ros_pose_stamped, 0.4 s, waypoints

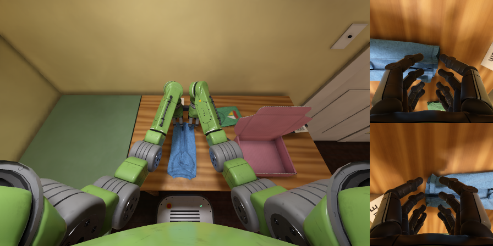R 567 -46 57, 0 7 -100, -100 1 0, 31, tips 18 -24 146, 18 24 146, -18 23 146, -18 -23 146. L 568 36 57, 0 -7 -100, 100 0 0, 32, tips 19 24 147, 18 -24 147, -18 -23 147, -18 23 147. Base. Head 0 57. Camera 104 0 757, 54 0 -84, 0 -100 0
right_pose: {position: {x: 0.5673, y: -0.0462, z: 0.0569}, orientation: {x: -0.705, y: 0.709, z: 0.024, w: 0.025}}
right_gripper: {position: 0.0311}
right_thumb: {thumb_x: 0.0184, thumb_y: -0.0236, thumb_z: 0.1463}
right_index: {index_x: 0.0184, index_y: 0.0235, index_z: 0.1463}
right_middle: {middle_x: -0.0184, middle_y: 0.0233, middle_z: 0.1461}
right_ring: {ring_x: -0.0184, ring_y: -0.0229, ring_z: 0.1461}
left_pose: {position: {x: 0.5680, y: 0.0360, z: 0.0572}, orientation: {x: 0.707, y: 0.706, z: -0.024, w: 0.026}}
left_gripper: {position: 0.0316}
left_thumb: {thumb_x: 0.0186, thumb_y: 0.0238, thumb_z: 0.1467}
left_index: {index_x: 0.0184, index_y: -0.0238, index_z: 0.1467}
left_middle: {middle_x: -0.0184, middle_y: -0.0234, middle_z: 0.1467}
left_ring: {ring_x: -0.0184, ring_y: 0.0230, ring_z: 0.1471}
base: {forward: 0.0000, left: 0.0000, turn_left: 0.000}
head: {pan: 0.000, tilt: 0.998}

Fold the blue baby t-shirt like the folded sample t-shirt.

right_pose: {position: {x: 0.5646, y: -0.0345, z: 0.0213}, orientation: {x: -0.705, y: 0.708, z: 0.028, w: 0.032}}
right_gripper: {position: 0.0355}
right_thumb: {thumb_x: 0.0184, thumb_y: -0.0256, thumb_z: 0.1463}
right_index: {index_x: 0.0184, index_y: 0.0265, index_z: 0.1463}
right_middle: {middle_x: -0.0184, middle_y: 0.0263, middle_z: 0.1461}
right_ring: {ring_x: -0.0184, ring_y: -0.0258, ring_z: 0.1461}
left_pose: {position: {x: 0.5739, y: 0.0422, z: 0.0222}, orientation: {x: 0.707, y: 0.706, z: -0.030, w: 0.030}}
left_gripper: {position: 0.0298}
left_thumb: {thumb_x: 0.0186, thumb_y: 0.0228, thumb_z: 0.1467}
left_index: {index_x: 0.0184, index_y: -0.0228, index_z: 0.1467}
left_middle: {middle_x: -0.0184, middle_y: -0.0240, middle_z: 0.1467}
left_ring: {ring_x: -0.0184, ring_y: 0.0231, ring_z: 0.1470}
head: {pan: 0.002, tilt: 0.998}
